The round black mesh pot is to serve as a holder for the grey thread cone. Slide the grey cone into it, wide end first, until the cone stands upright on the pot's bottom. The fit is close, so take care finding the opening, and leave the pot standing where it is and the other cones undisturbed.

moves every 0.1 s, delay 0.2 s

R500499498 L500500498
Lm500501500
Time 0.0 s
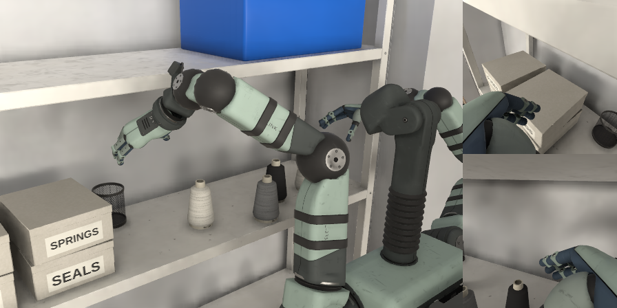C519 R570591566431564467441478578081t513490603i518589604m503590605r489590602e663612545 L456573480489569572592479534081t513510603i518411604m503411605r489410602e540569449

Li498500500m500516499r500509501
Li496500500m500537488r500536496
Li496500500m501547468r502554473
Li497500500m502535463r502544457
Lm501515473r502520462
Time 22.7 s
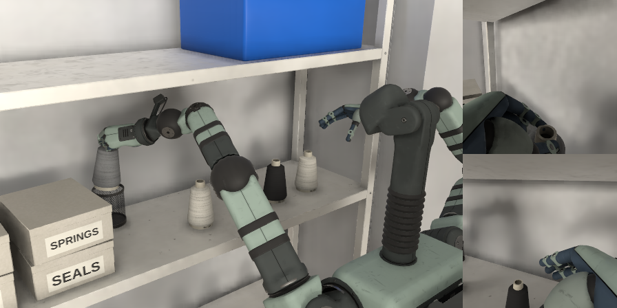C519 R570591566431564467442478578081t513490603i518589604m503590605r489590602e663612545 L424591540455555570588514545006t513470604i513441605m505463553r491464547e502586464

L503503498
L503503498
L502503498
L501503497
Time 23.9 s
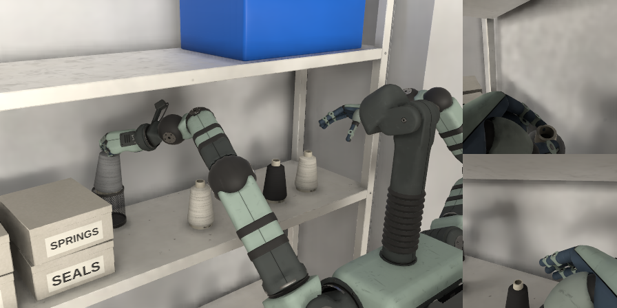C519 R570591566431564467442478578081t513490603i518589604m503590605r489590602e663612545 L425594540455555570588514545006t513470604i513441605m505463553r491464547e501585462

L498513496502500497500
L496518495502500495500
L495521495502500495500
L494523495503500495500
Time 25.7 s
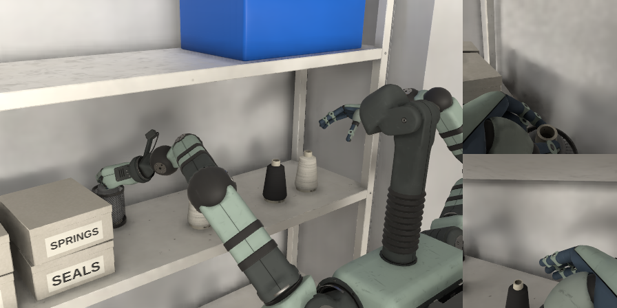C519 R570591566431564467442478578081t513490603i518589604m503590605r489590602e663612545 L422616538461556573589502546007t514471604i513441605m505463553r491464547e492588457

L511484480t500502500i500498500
L516478473t500506500i500494500m500500501r500501501
L521474468t500513500i500491500m500501505r500501504e503485471
L523472466t500516500i500489500m500500505r500502505
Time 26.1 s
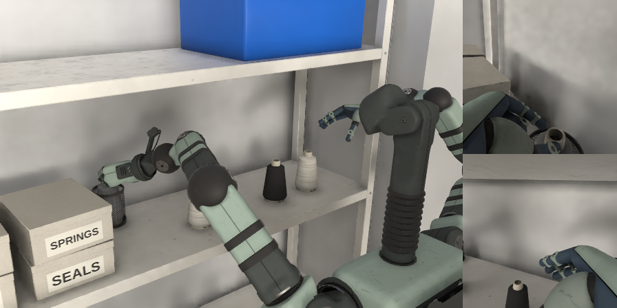C519 R570591566431564467442478578081t513490603i518589604m503590605r489590602e663612545 L424612534461556573589502546010t513473605i513439605m505463553r491464547e493585452

L523471467t499516500i500489500m500500505r500501505
L521474471t499514500i500489500m500500505r500501504
L517479478t500511500i500490500r500500503
L512486484t500507500i500495500m500500503
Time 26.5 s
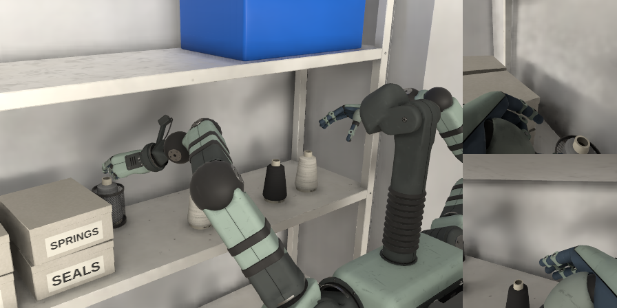C519 R570591566431564467442478578081t513490603i518589604m503590605r489590602e663612545 L434601521461556574589502546031t513488605i513427605m505463558r491466552e495579438

L506493491i500499500
L502498496i500502500
Li500502500
Li500502500
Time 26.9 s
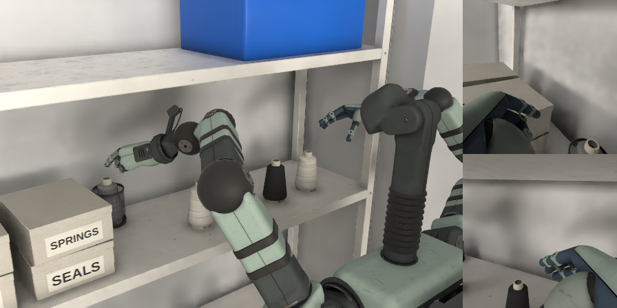C519 R570591566431564467442478578081t513490603i518589604m503590605r489590602e663612545 L439595515461556574589502546046t513499605i513418605m505463562r491466555e498576432

L500499498i500502500
hold
hold
hold
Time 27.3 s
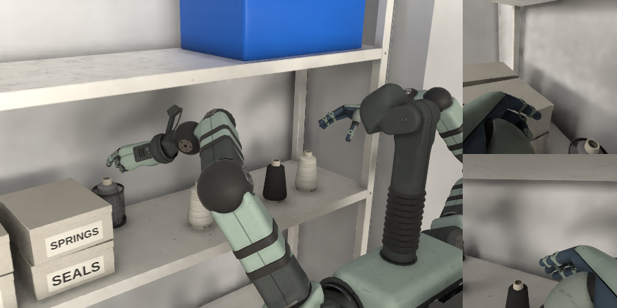C519 R570591566431564467442478578081t513490603i518589604m503590605r489590602e663612545 L439595515461556573589502546045t513500605i513421605m505463562r491466555e499576432

hold
hold
hold
hold
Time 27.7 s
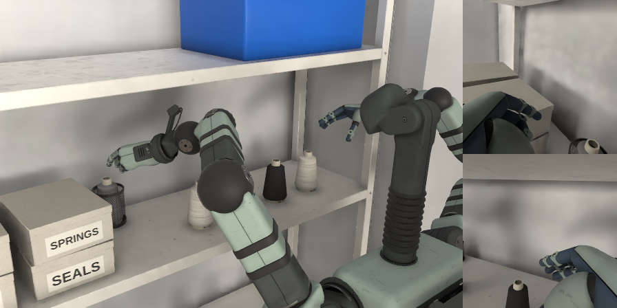C519 R570591566431564467442478578081t513490603i518589604m503590605r489590602e663612545 L439594515461556573589502546045t513500605i513422605m505463562r491466555e499576432

hold
hold
hold
hold
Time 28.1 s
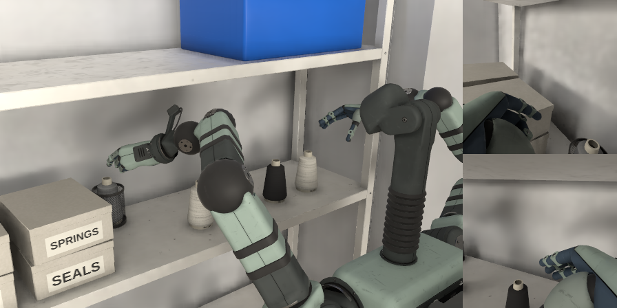C519 R570591566431564467442478578081t513490603i518589604m503590605r489590602e663612545 L439594515461556573589502546045t513500605i513422605m505463562r491466555e499576432

done
